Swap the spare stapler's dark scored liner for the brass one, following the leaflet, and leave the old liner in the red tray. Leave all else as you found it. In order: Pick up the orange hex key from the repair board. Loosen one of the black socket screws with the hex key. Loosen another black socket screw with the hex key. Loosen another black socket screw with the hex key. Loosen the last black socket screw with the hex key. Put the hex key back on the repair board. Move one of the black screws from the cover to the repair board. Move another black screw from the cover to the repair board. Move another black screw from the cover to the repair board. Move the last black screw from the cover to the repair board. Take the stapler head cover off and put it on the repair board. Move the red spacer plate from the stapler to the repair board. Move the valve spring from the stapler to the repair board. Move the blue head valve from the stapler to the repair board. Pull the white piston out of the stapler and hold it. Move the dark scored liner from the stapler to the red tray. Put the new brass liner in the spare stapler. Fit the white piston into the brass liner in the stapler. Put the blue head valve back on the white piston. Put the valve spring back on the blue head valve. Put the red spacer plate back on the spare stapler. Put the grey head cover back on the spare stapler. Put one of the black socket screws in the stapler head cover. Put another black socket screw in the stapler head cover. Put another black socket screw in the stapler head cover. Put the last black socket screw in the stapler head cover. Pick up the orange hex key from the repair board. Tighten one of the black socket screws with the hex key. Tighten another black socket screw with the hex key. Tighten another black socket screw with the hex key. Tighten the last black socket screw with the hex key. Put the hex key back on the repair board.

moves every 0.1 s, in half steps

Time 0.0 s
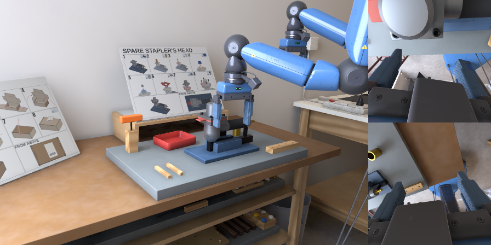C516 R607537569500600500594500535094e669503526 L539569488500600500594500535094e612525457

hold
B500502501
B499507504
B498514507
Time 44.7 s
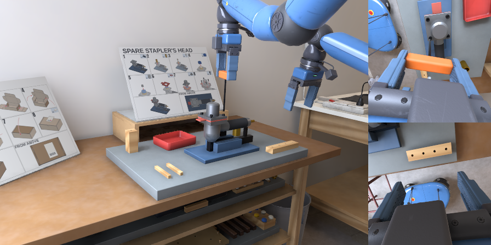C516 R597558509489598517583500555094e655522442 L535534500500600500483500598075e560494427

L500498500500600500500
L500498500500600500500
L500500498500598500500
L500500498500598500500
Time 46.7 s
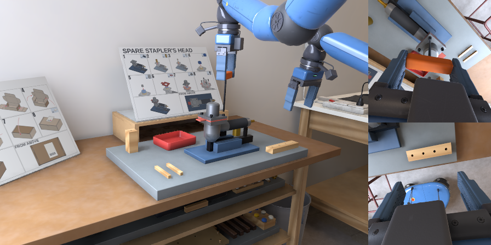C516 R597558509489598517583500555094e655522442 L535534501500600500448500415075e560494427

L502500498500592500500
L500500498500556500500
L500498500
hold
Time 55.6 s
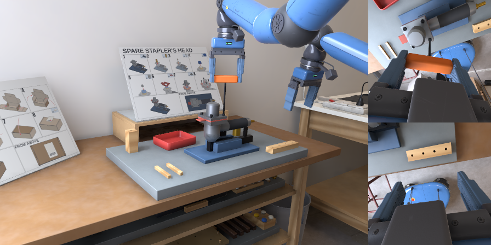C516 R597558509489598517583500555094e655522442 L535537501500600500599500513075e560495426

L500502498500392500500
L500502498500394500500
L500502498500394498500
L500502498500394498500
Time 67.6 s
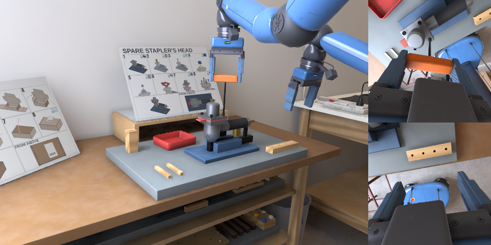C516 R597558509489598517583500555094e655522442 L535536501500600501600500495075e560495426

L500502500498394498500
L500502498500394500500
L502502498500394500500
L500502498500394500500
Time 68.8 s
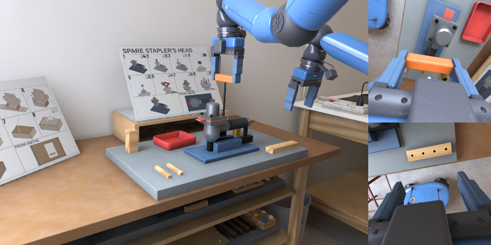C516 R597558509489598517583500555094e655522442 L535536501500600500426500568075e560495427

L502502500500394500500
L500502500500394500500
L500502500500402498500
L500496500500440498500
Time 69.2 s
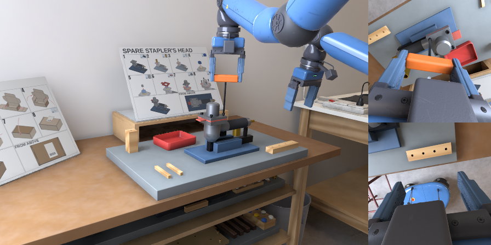C516 R597558509489598517583500555094e655522442 L535536501500600501400500495075e560495426

L500490500500488500500
L502488500500540500500
L502488500500580500500
L502496498500596500500
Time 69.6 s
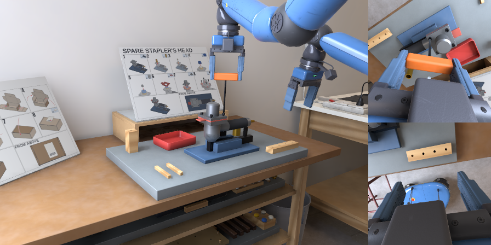C516 R597558509489598517583500555094e655522442 L535535501500600500402500519075e560494427

L500500498500598500500
L500500498500598500500
L500500500500598500500
L500500500500600500500
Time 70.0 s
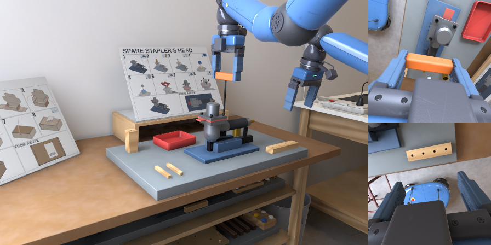C516 R597558509489598517583500555094e655522442 L535535501500600500442500582075e560494427

L500498500500600500500
L500498498500600500500
L500498498500600500500
L500498498500600500500
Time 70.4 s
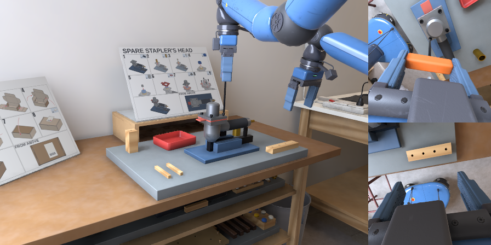C516 R597558509489598517583500555094e655522442 L535535501501600500516500599075e560494427

L500500500500598502500
L500500500500598502500
L500500500500600500500
L500498500500600500500
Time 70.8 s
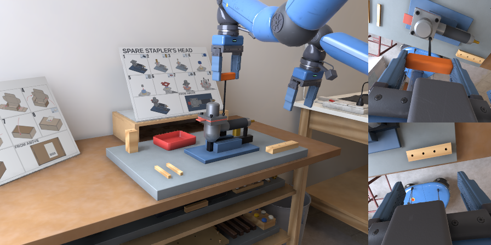C516 R597558509489598517583500555094e655522442 L535535501500600500581500559075e560494427

L500498500500598500500
L500498500500598500500
L500498500500600500500
L500500500500600500500
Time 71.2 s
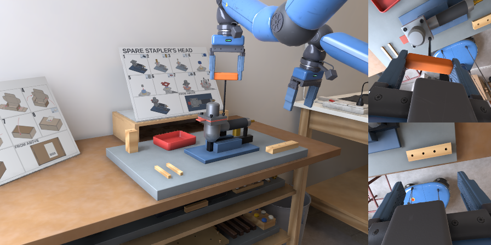C516 R597558509489598517583500555094e655522442 L535535501500600500599500487075e560494427

L500500500500600500500
L500498500500598502500
L500500498500592502500
L500504498500556500500
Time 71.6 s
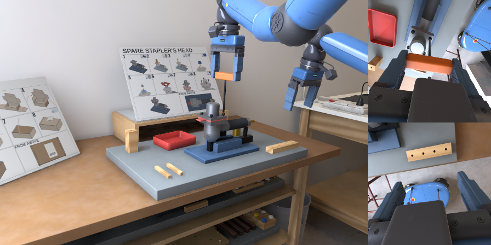C516 R597558509489598517583500555094e655522442 L534535501500600500563500423075e560494427

L500506500500518500500
L500508500
L500508500
L500504498500500500500
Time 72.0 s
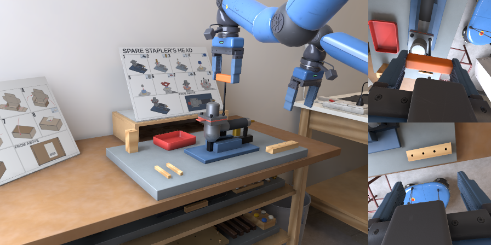C516 R597558509489598517583500555094e655522442 L534536501500600500557500418075e560494427

hold
hold
L500502500498456500500
L500502500498414500500
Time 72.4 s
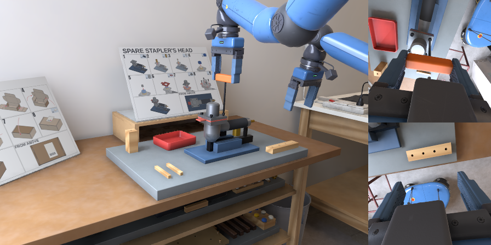C516 R597558509489598517583500555094e655522442 L534536501500600500567500426075e560494427

L500502498500402500500
L500502498500400500500
L500502498500400500500
L500502498500400500500
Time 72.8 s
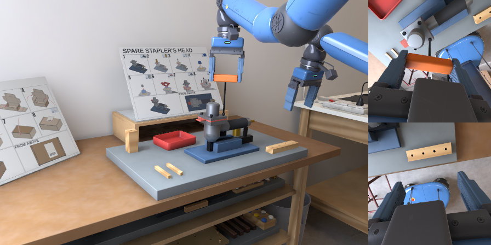C516 R597558509489598517583500555094e655522442 L535536501500600500600500493075e560495426

L500502498500398500500
L500502498500398500500
L500502498500400500500
L500502500500400498500
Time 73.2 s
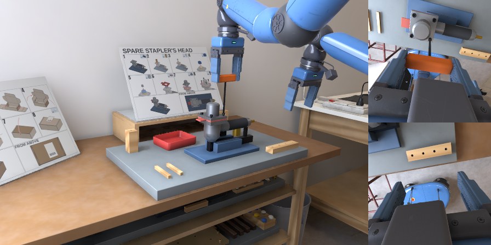C516 R597558509489598517583500555094e655522442 L535536501500600500576500565075e560495426

L500502500498400498500
L502502500498400500500
L502502498500400500500
L500502498500400500500
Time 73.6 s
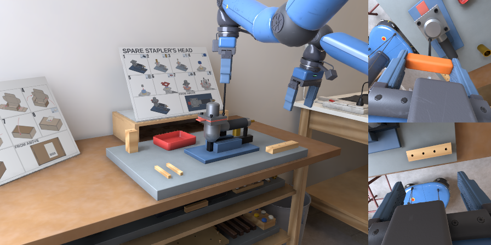C516 R597558509489598517583500555094e655522442 L535536501500600500509500600075e560495427

L500502498500400498500
L500502498500400500500
L502502500500402500500
L500502500500400500500
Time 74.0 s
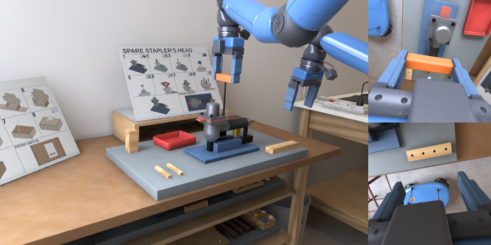C516 R597558509489598517583500555094e655522442 L535536501500600500437499577075e560495426

L500502500500400498500
L500502500500400498500
L500502500500402500500
L500500500500408500500
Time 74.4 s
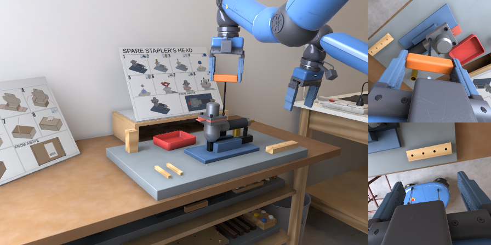C516 R597558509489598517583500555094e655522442 L535536501500600500401500511075e560495426

L500490500500444500500
L500480500500482500500
L500482500
hold
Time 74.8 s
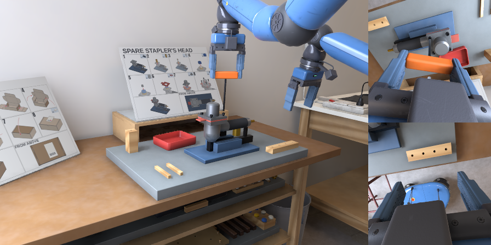C516 R597558509489598517583500555094e655522442 L535533501500600500401500486075e560494427

hold
hold
L502486500
L502474500
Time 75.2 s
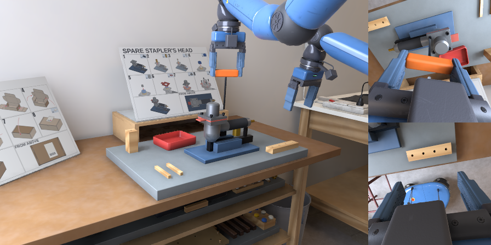C516 R597558509489598517583500555094e655522442 L535531501500600501401500486075e560494427

L500480500
hold
hold
L500514518500516500500
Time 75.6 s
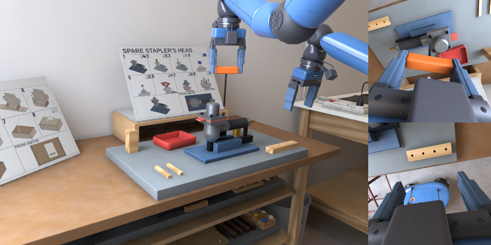C516 R597558509489598517583500555094e655522442 L535530501500600500401500488075e560493428

L500528534500532500500
L492518539500538500500
L480504536500538500500
L469498527500536500500
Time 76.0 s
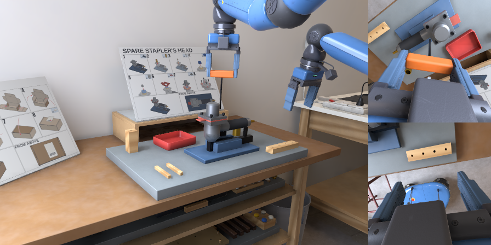C516 R597558509489598517583500555094e655522442 L532534510500600499401500517075e558485434

L468498518502542500500
L479498508502564500500
L492498501500586500500
L500500498500598500500
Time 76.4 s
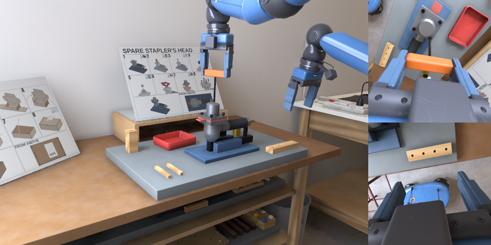C516 R596558509489598517583500555094e655522442 L528534511500600500425501566075e555480436

L502500498500600500500
L502500500500598500500
L500500500500598500500
L500498498500600500500
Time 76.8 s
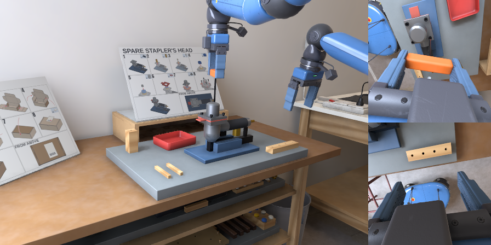C516 R597558509489598517583500555094e655522442 L528534511500600500492500600075e555480436

L500498498500600500500
L500500498500600500500
L500500500500600500500
L500500500500598500500
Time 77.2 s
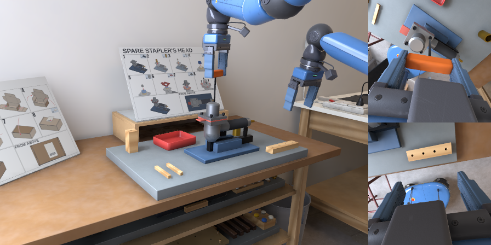C516 R597558509489598517583500555094e655522442 L528534511500600500564500577075e555480436

L500498500500598500500
L500498498500600500500
L500498498500600500500
L500500500500598500500
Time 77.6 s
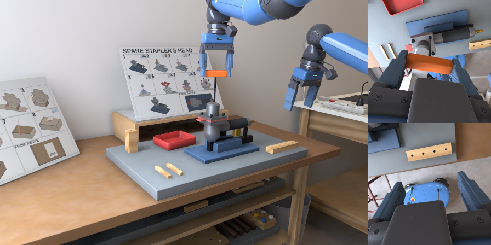C516 R597558509489598517583500555094e655522442 L528534511500600500599500511075e555480436

L500500500500600500500
L500500500500600502500
L500500500500598502500
L500498500500600500500
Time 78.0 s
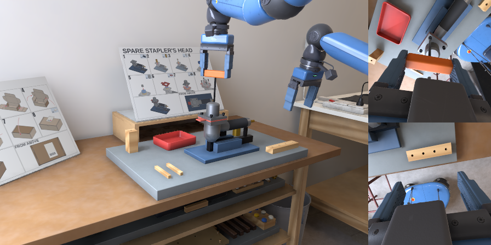C516 R597558509489598517583500555094e655522442 L528534511500600500579500438075e555480436

L500498500500600500500
L500500500500598500500
L500500500500600500500
L500498500500600500500
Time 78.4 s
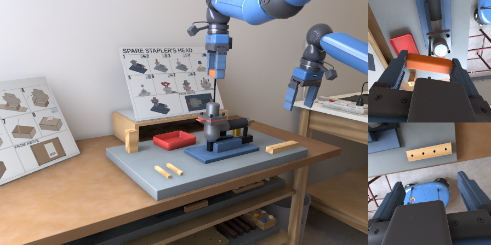C516 R597558509489598517583500555094e655522442 L527534511500600500513500401075e555480436

L502498500500600500500
L502500500500598500500
L502500500500598500500
L500498500500600500500
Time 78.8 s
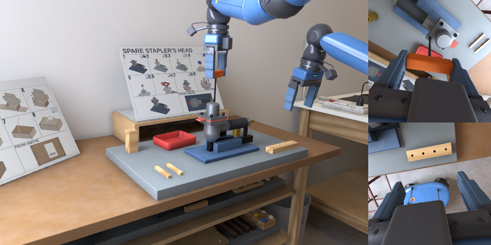C516 R597558509489598517583500555094e655522442 L528534511500600500440500420075e555480436

L500498500500594500500
L500500500502556500500
L500500500502518500500
hold
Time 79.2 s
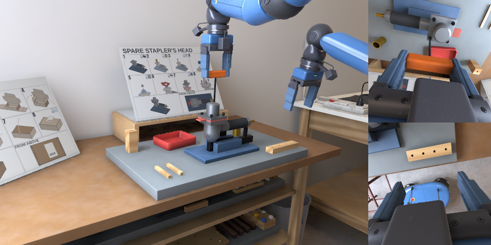C516 R597558509489598517583500555094e655522442 L528534511500600501416500445075e555480436

hold
hold
L502508498498502500500
L502516498
L500514500500500500500
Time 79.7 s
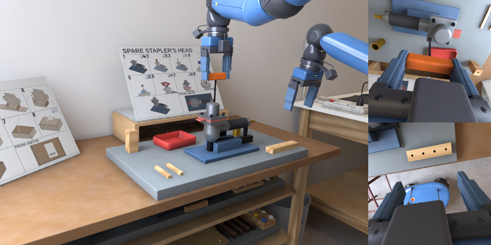C516 R597558509489598517583500555094e655522442 L528537511500600500416500446075e555480436

L500508500
hold
hold
L500502498500454500500
L500502500500408500500
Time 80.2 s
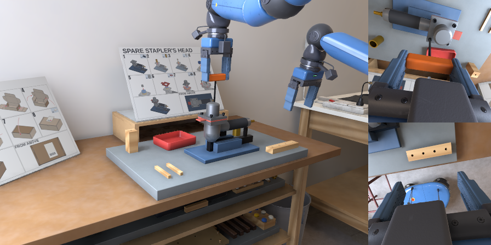C516 R597558509489598517583500555094e655522442 L528537511500600500425500434075e555480436

L500502500500394500500
L500502498500392500500
L500502498500392500500
L500502498500392498500
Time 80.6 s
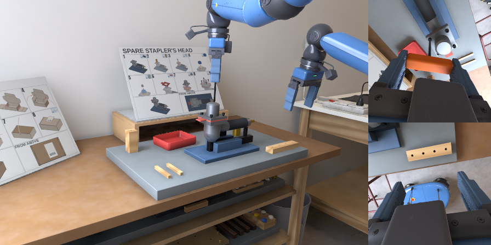C516 R597558509489598517583500555094e655522442 L528537511500600500497500400075e555480436

L500502498500392498500
L500502500500392500500
L500502500500394500500
L500502498500394500500
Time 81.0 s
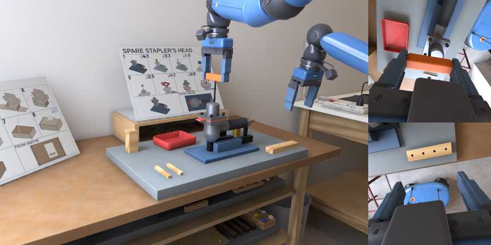C516 R597558509489598517583500555094e655522442 L528537511500600500572501430075e555480436

L500502498500392498500
L500502500500392498500
L500502500500392500500
L500502498500392500500
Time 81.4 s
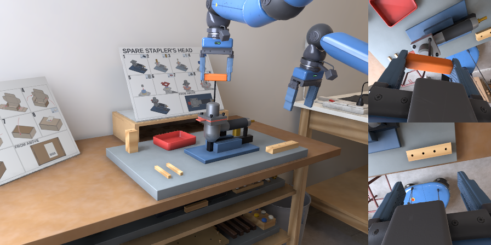C516 R597558509489598517583500555094e655522442 L528537511500600500600500506075e555481436

L500502498500392500500
L500502500500392498500
L500502500500394498500
L500502500500394500500
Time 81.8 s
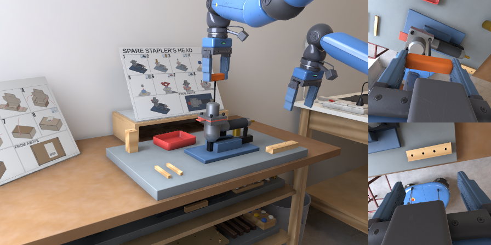C516 R597558509489598517583500555094e655522442 L528537511500600500563500577075e555481436

L502502500500392500500
L500502500500392500500
L500502500500394498500
L500502500500394498500
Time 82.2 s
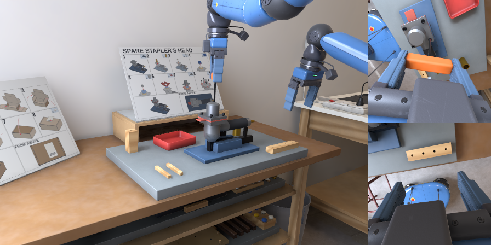C516 R597558509489598517583500555094e655522442 L528537511500600500486500599075e555480436

L500502500500392500500
L500502500500392500500
L500502500500392500500
L500502500500392500500
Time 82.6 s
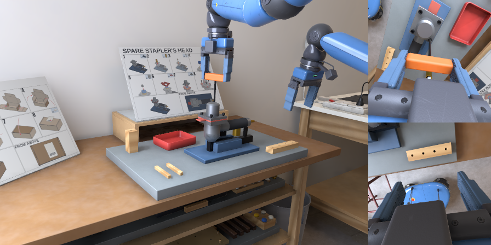C516 R597558509489598517583500555094e655522442 L528537511500600500417500556075e555480436

L500502500500392500500
L500502500500400500500
L500494500500440500500
L500488498500488500500
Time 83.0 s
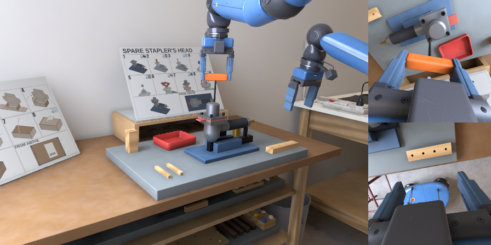C516 R597558509489598517583500555094e655522442 L528537511500600500400500492075e555480436

L500488498500542500500
L502488498500584500500
L502494498500602500500
L502498498500604500500
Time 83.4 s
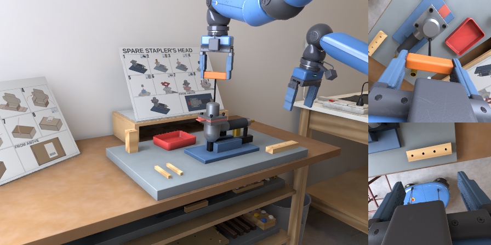C516 R597558509489598517583500555094e655522442 L528535511500600500410500544075e555480436

L500498500500604500500
L500502500500604500500
L500500500500604500500
L500500500500606500500
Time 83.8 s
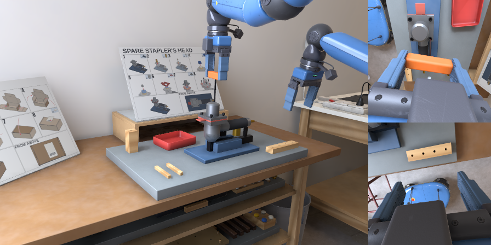C516 R597558509489598517583500555094e655522442 L528535511500600500470500595075e555481436

L500498498500604500500
L500498498500604500500
L500498498500606500500
L500498500500604500500
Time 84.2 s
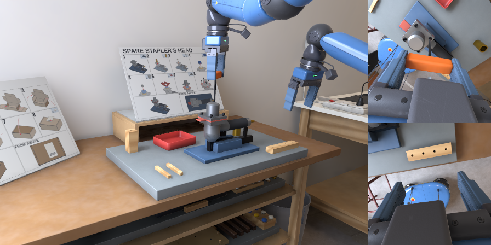C516 R597558509489598517583500555094e655522442 L528535511500600500549500587075e555480436

L500500500500604500500
L500500500500604502500
L500500500500606502500
L500498500500606500500
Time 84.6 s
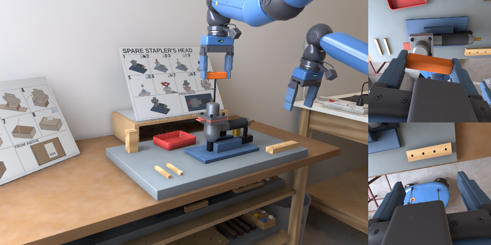C516 R597558509489598517583500555094e655522442 L528536511500600500597500524075e555481436

L500498498500604500500
L500498498500604500500
L500500500500604500500
L500500502500604500500
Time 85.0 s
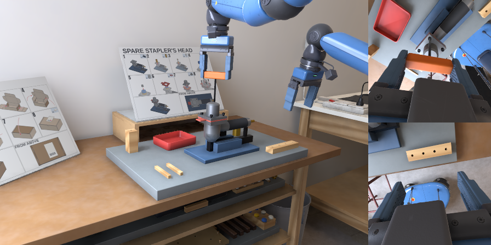C516 R597558509489598517583500555094e655522442 L528535511500600500584500446075e555480436

L500498500500604500500
L500498500500606502500
L500500500500606502500
L502500500500604500500
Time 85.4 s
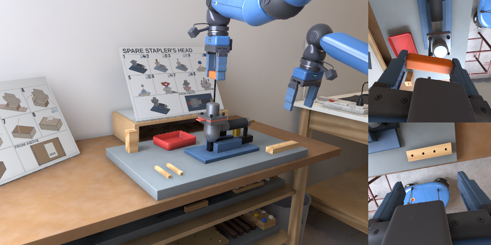C516 R597558509489598517583500555094e655522442 L528536511500600500518500402075e555480436

L500498500500604500500
L500500500500598500500
L500504500500560500500
L502506498500520500500
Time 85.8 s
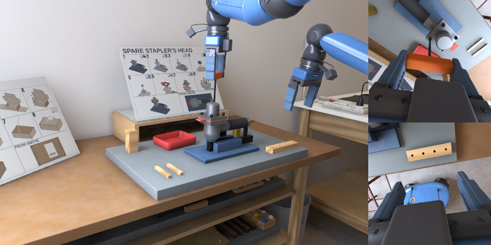C516 R597558509489598517583500555094e655522442 L528536511500600500454500411075e555480436

L502506498
L500506500
L500504500
hold
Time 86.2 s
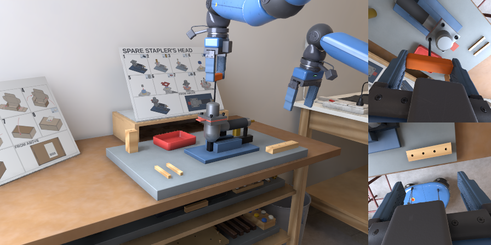C516 R597558509489598517583500555094e655522442 L528537511500600500453500412075e555480436

hold
L500502498500454500500
L500502498500408500500
L500502498500396500500
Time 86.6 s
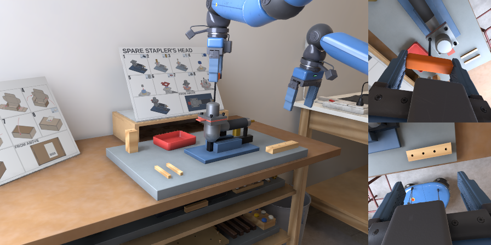C516 R597558509489598517583500555094e655522442 L528537511500600500486500401075e555480436

L500502498500394500500
L500502498500392498500
L500502500500392498500
L500502500500392500500
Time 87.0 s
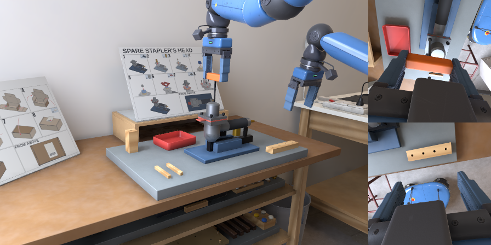C516 R597558509489598517583500555094e655522442 L528537511500600500562500422075e555480436

L500502500500392500500
L500502498500392500500
L500502498500392500500
L500502498500394498500
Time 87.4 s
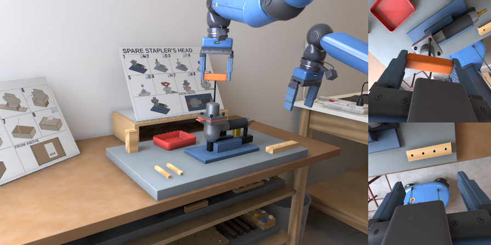C516 R597558509489598517583500555094e655522442 L528537511500600500600500493075e555481436

L500502500500392498500
L500502500500392500500
L502502500500394500500
L500502500500394500500
